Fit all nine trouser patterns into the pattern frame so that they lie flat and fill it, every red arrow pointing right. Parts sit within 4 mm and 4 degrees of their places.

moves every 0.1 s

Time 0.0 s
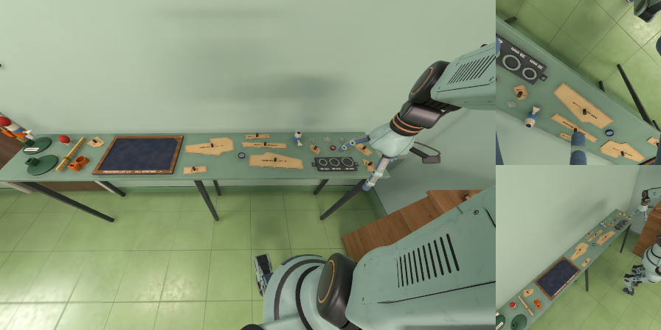C555 R592604327500600500401500483142t500418647i571541647m429541647e550505260

hold
B505499497
B517498488
B533495477
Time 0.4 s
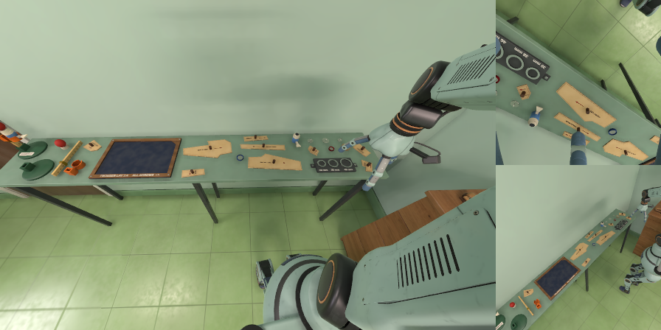C555 R591604327500600500401500483142t500418647i571541647m429541647e549505260

B545493468
B552492464
B551492465
B542493470
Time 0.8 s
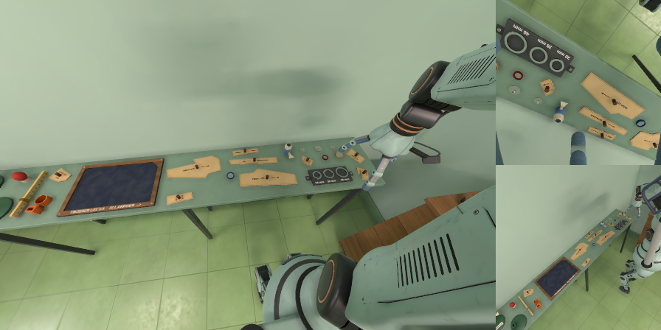C555 R592604326500600499401500483142t500418647i571541647m429541647e550505256

B528495479
B513498490
hold
hold
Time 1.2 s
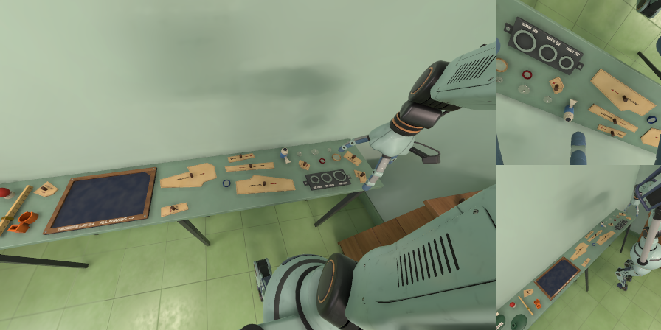C555 R592604326500600499401500483142t500418647i571541647m429541647e550505259

hold
hold
hold
hold
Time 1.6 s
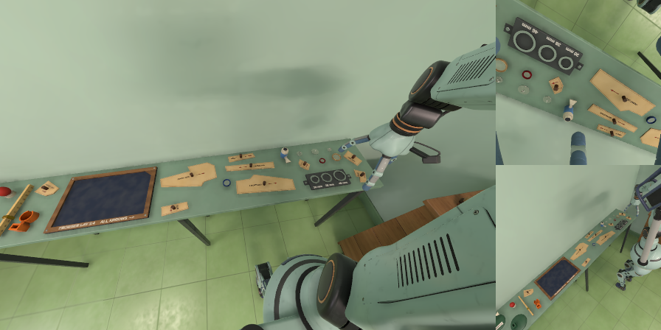C555 R592604327500600500401500483142t500418647i571541647m429541647e550505259

hold
R504504504t500511500i491495500m509495500
R510509510500501500500t500512500i490494500m510494500
R519517519500502500500t500510499i491495499m509495499
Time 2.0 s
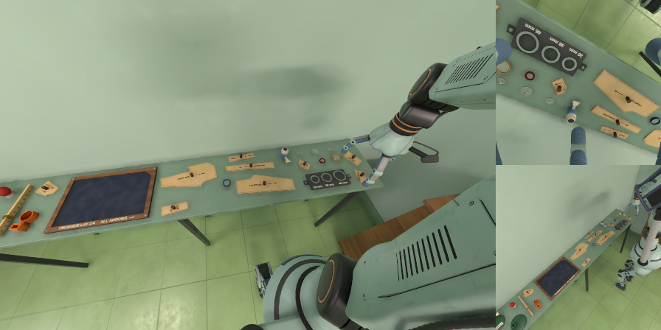C555 R595607330500600500401500484126t500429647i562536647m438536647e551506263

R527525527500503500500t500507499i491495499m509495499
R535533535501504500500t500506500i490494500m510494500
R540538540501504500500t500506500i489494500m511494500
R542541542500504500500t500506500i489494500m511494500
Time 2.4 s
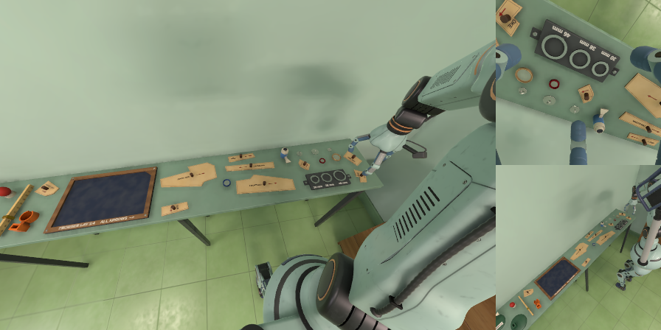C555 R608619343499600500401499489106t500436647i552530647m448530647e564513282

R543541543500504499500t500507500i490494500m510494500
R543541543501504499500t500508500i490494500m510494500
R543542543502504499500t500508500i490494500m510494500
R543541542501504499500t500509500i490494500m510494500
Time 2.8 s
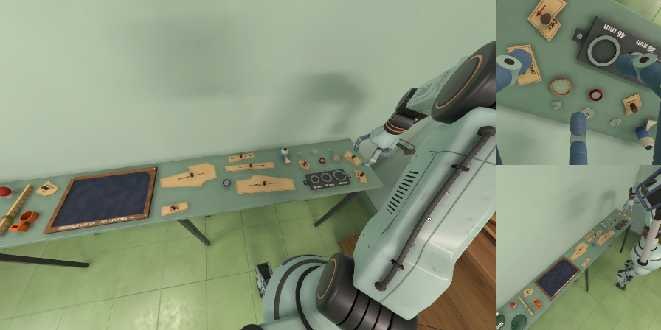C555 R629639363499600499400499496078t500447646i538522647m462522647e581530302

R542540542501504499500t500509500i491495500m509495500
R538536538501504499500t500511500i496498500m504498500
R532530532501503499500t500512500i497498500m503498500
R522521522501502499500t500501500
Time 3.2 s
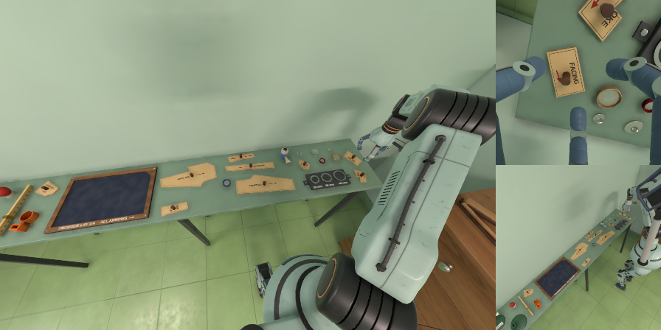C555 R644654377499600499400499501060t500460647i532518647m468518647e594553315

R513513513t500507499i487493497m513493497
R506505507t500505500i499500500m501500500
R502501502501501500500t500509498i492495497m508495497
Rt500502500i505503501m495503501
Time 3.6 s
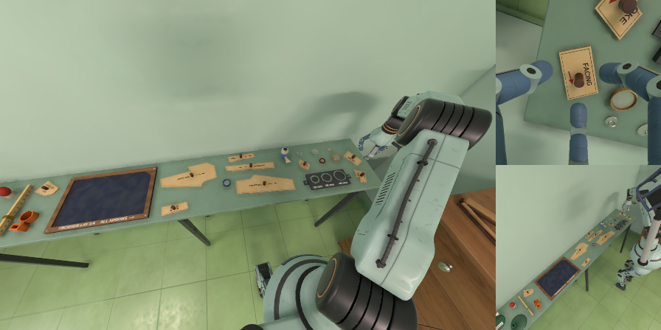C555 R647656380500600500400500502045t500466645i525514645m475514645e597559318

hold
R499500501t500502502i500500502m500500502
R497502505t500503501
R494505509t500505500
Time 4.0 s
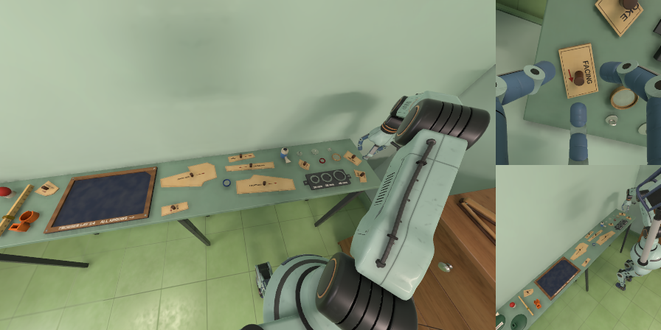C555 R646656381500600500400500502047t500467647i527516647m473515647e597560318

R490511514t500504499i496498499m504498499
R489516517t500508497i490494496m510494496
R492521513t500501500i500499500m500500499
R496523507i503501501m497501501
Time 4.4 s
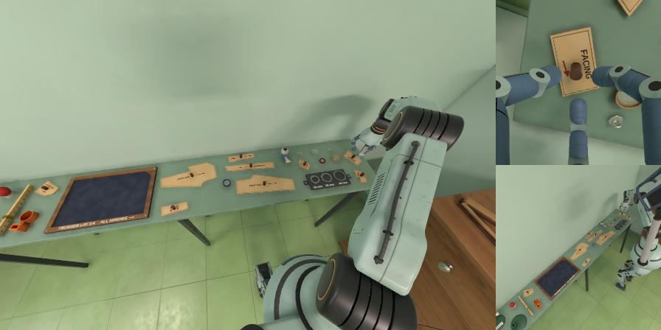C555 R642664387500600499400500502035t500473646i521512645m479512645e596566322

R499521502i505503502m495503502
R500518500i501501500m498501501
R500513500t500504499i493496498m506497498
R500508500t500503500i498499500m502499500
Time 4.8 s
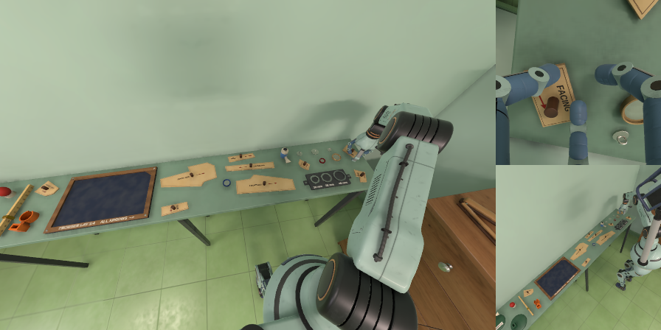C555 R642671387500600500400500502035t500473646i521512646m478513646e596571323

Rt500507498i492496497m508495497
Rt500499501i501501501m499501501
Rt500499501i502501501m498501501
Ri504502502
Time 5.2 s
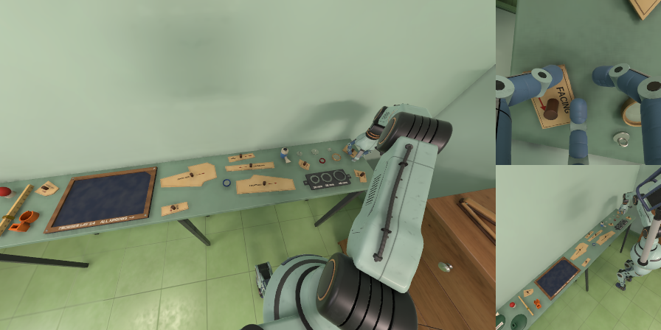C555 R642672387500600500400500502033t500474647i521512646m479512646e596572324

hold
R500496500
R500491500t500494500i506503500m495503500
R500482500t500490500i509505500m491505500
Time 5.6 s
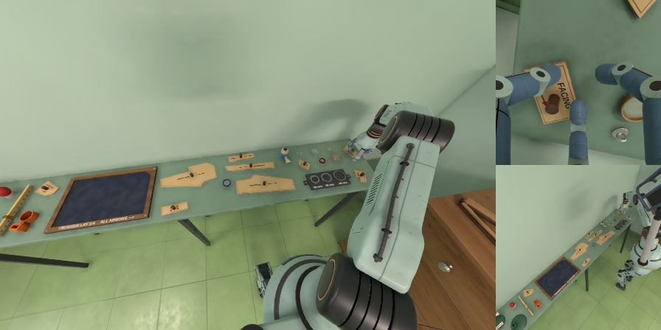C555 R642669387500600500400500502041t500471647i525514647m476514646e596570323

R498475500500499500500
R491471500500497500500
R483474501500494500500
R472482501500491500500
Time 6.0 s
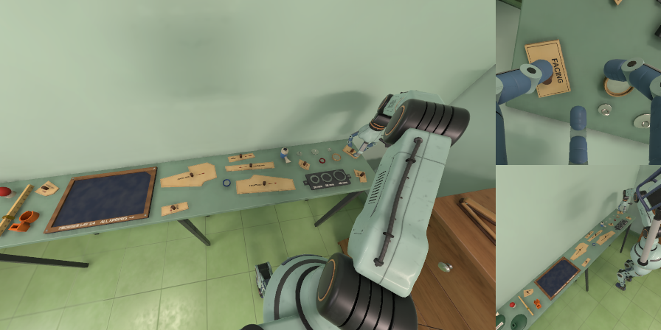C555 R638658388500600500400500497055t500465647i531517647m469518646e593562322

R466490502500489500500
R472495502500490500500
R482499501500493500500
R491500500
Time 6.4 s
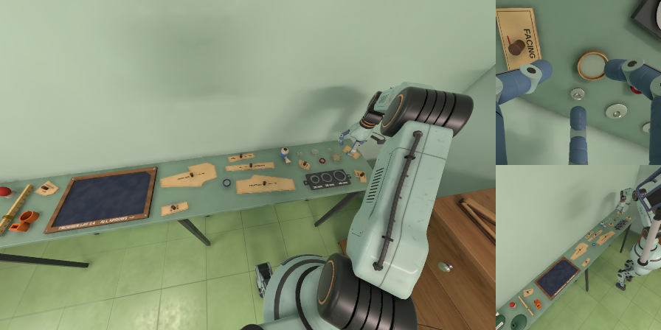C555 R626656388500600501401500483055t500464647i531518647m469518646e586555321

hold
hold
hold
B500498500
B500492499
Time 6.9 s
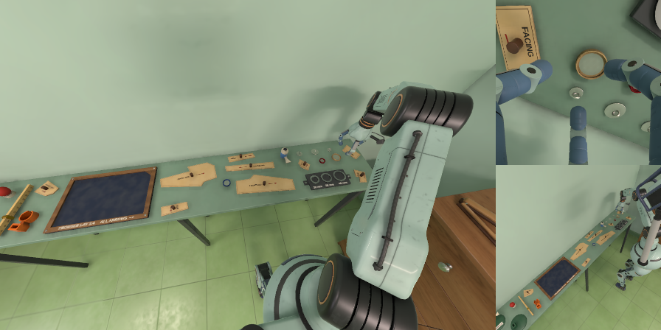C555 R626655388500600500401500483055t500464647i531518647m469518646e586554321

B500484499
B500477498
B500471498
B500469497
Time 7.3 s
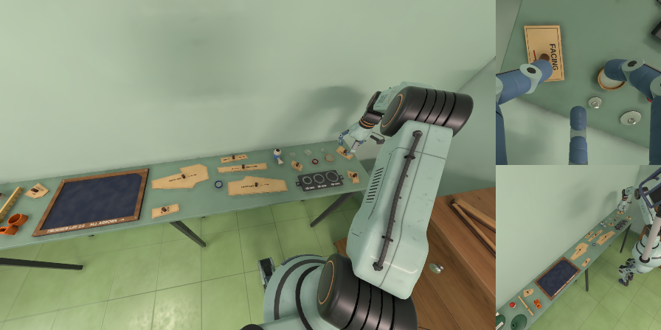C555 R626656388500600500401500483055t500464647i531518647m469518646e586554321

B500471497
B500474498
B500480499
B500488499
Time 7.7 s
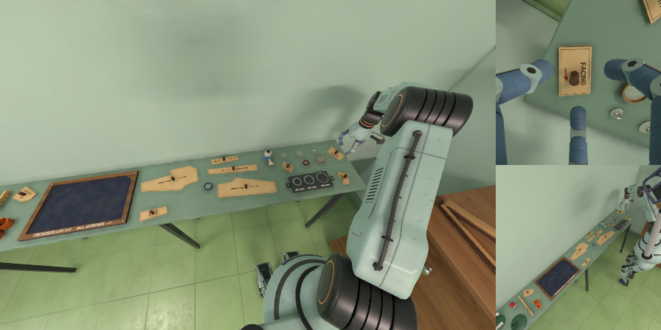C555 R626656388500600500401500483055t500464647i531518647m469518646e584554321

hold
hold
R495502504t500503500i498499500m502499500 B500500500
R493506509t500505500i495498500m504498500
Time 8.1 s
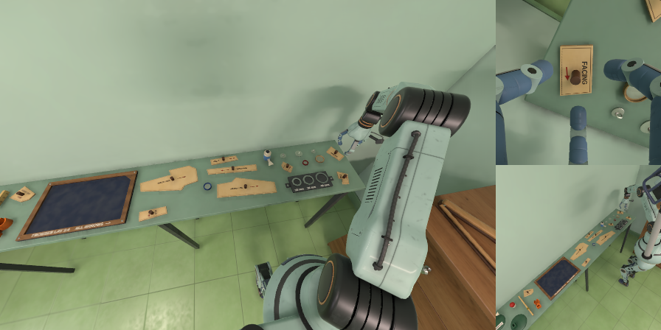C555 R625656390500600501401500483053t500466647i530517647m470517646e586555322

R490512514t500505500
R487516516t500504500i496498500m504498500
R488520512t500503499i497498499
R494523506t500508497i490494496m510494497
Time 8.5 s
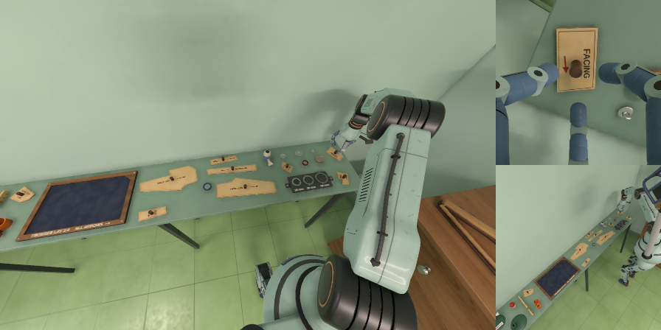C555 R621664395500600500401500483042t500472646i525515646m474515646e584561326

R499523502t500502499i497498499m502499499
R500519501t500506499i493495498m507496498
R500512500t500500501i500499501m501499501
R500507500t500508498i490494496m511494496
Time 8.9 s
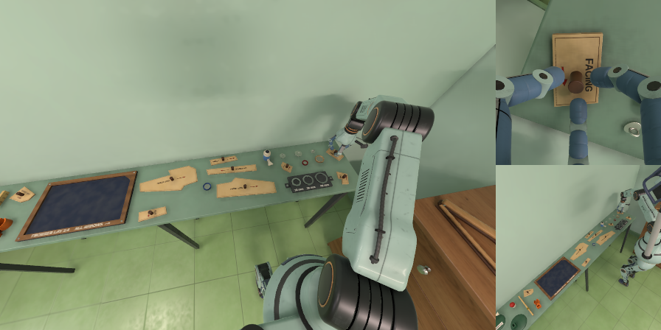C555 R620671395500600500401500483029t500477645i519510644m480511645e585566328

R500504500t500500501i499500501m501500501
Rt500497501i505503502m496502502
Rt500495502m493504503
Rt500497501i505503502
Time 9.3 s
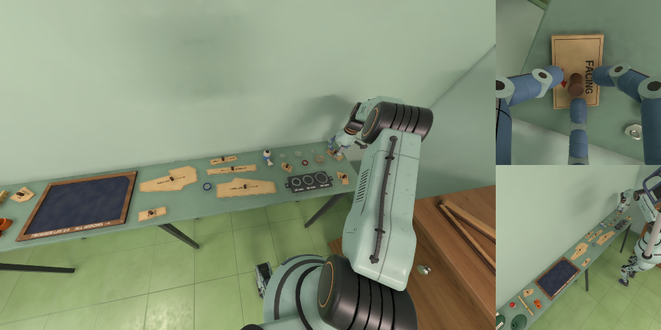C555 R620672395500600500401500483031t500476646i520512646m480512646e585567328

Rt500503501i498499501m503498501
Rt500504500m503498500
R501500500t500505500i496498500m504498500
Rt500505500i495498500m505497500
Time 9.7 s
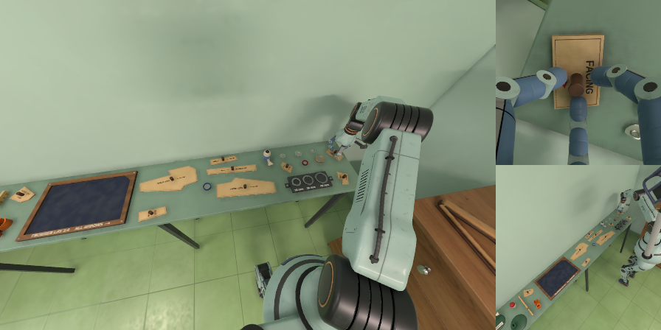C555 R620672396500600500401500483027t500479646i519511647m481511647e585567328

Rt500505500i496498500
R500501501t500505500i496497500m504497500
Rt500505500i496497500m505497500
Rt500505500i496497500m505497500
